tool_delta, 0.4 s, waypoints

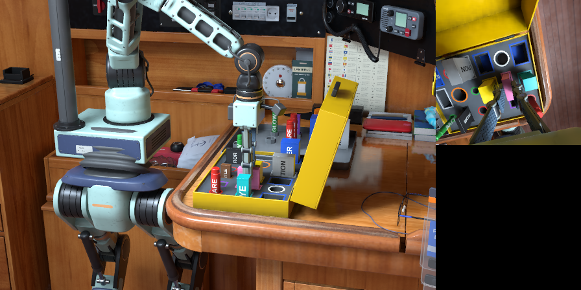R 70 627 1572, 0 100 0, -26 0 -96, 17. Base. Camera 720, 0 34 94, 100 1 0

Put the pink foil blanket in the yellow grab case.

R500500504500500500510
